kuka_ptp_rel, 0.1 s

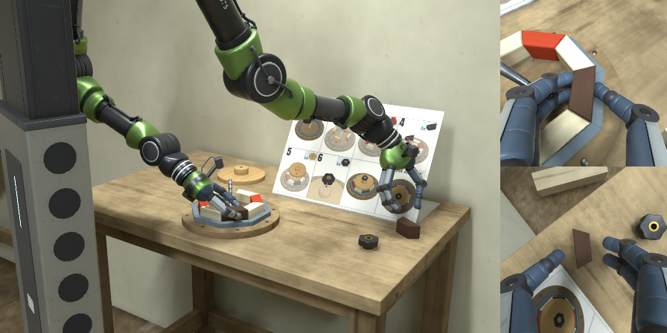R joints 0 23 52 139 47 23, 622 -336 75, -15 -45 -88, -97 22 5, 47, tips 0 -33 145, 12 31 147, -12 31 147. L joints -67 -20 88 6 -11 110, 298 -88 47, 71 -23 -66, -36 -93 -7, 21, tips 0 19 144, 12 -20 146, -12 -20 146. Torso joints 807. Base. Camera -436 -1231 600, 54 79 -31, 83 -56 0

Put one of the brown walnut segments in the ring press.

R: GRIP(47.0)
L: PTP_REL {A1 -0.23, A2 0.01, A3 -0.11, A4 -0.86, A5 0.11, A6 0.97}
L: GRIP(6.2)
